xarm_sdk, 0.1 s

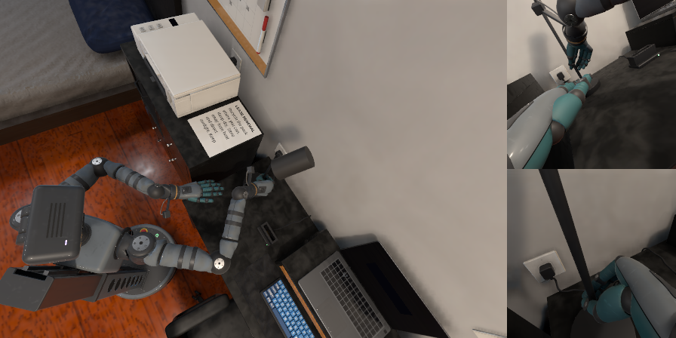R 490 -562 895, 73 4 -69, 5 -100 0, 0, tips 16 38 124, 20 48 124, 4 55 124, -12 50 122, -27 51 110. L 321 -322 823, 4 -47 -88, -48 76 -43, 29, tips 56 -104 74, 26 -141 100, 4 -154 102, -18 -145 97, -40 -123 85. Camera 58 -424 1882, 41 -7 -91, 22 -96 18
right.set_servo_cartesian([490.3, -562.4, 895.0, 179.6, -46.7, 3.4])
right.set_gripper_position(0)
right.move_thumb(15.8, 37.7, 123.9)
right.move_index(20.1, 47.9, 124.1)
right.move_middle(3.9, 54.9, 124.4)
right.move_ring(-12.4, 50.0, 122.2)
right.move_little(-27.4, 50.5, 109.6)
left.set_servo_cartesian([320.6, -322.0, 823.5, -153.9, -11.5, -153.1])
left.set_gripper_position(256)
left.move_thumb(56.0, -103.5, 74.0)
left.move_index(26.2, -141.1, 100.0)
left.move_middle(4.5, -153.8, 101.6)
left.move_ring(-17.6, -145.2, 97.3)
left.move_little(-40.0, -122.7, 85.3)

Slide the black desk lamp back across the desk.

right.set_servo_cartesian([491.7, -570.5, 895.3, 180.2, -47.0, 5.5])
right.move_thumb(15.8, 60.7, 113.9)
right.move_index(20.1, 38.9, 119.1)
right.move_middle(4.9, 50.9, 122.4)
right.move_ring(-11.4, 44.1, 119.2)
right.move_little(-27.5, 50.5, 109.6)
left.set_servo_cartesian([320.3, -322.2, 823.4, -153.9, -11.5, -153.1])
left.move_thumb(56.0, -103.5, 73.9)
left.move_index(26.4, -143.4, 96.9)
left.move_middle(4.4, -153.8, 101.6)
left.move_ring(-17.6, -145.2, 97.2)
left.move_little(-40.1, -122.5, 85.1)
